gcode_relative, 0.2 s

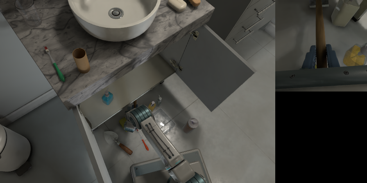R 650 85 86, 76 -35 -54, -18 -92 34, 21. Camera 128 266 1496, 41 -15 -90, -24 -97 5

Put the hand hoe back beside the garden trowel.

G91 G1 X-11.5 Y12.1 Z8.6 A0.7 B0.4 C7.7 S0.0
